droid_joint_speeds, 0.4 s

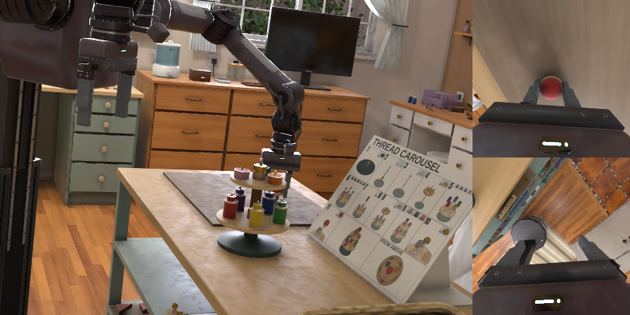R joints 6 127 -1 127 -70 32 131, 367 -353 339, -1 0 -100, 0 -100 0, 110. L joints 89 68 -126 75 -54 7 -147, 454 522 29, 0 0 -100, -93 -38 0, 42. Torso joints 816. Base. Camera 914 -1335 542, -30 93 -22, 94 33 13

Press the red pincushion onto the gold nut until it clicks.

[0.01, 0.00, -0.01, 0.00, 0.00, 0.00, 0.00, 0.00, 0.04, 0.03, 0.01, 0.06, -0.04, -0.03, 0.01, 0.70, 0.000, 0.000, 0.000, 0.000]
